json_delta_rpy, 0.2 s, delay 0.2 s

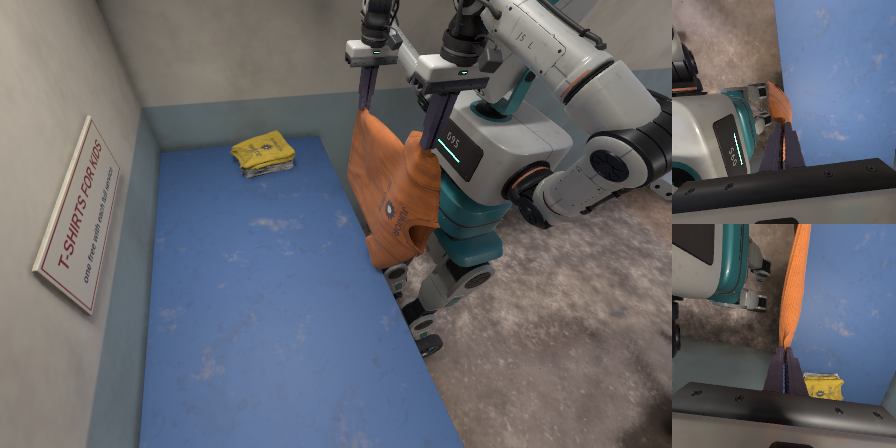R 297 -231 412, -1 0 -100, 100 1 -1, 4. L 291 80 497, 0 0 -100, 100 1 0, 5. Base. Camera 678 531 858, -26 -60 -76, -94 32 8

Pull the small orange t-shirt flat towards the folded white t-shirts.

{"right": {"position": {"x": 0.1, "y": -0.2, "z": -0.4}, "grip": 0.00}, "left": {"grip": 0.05}}
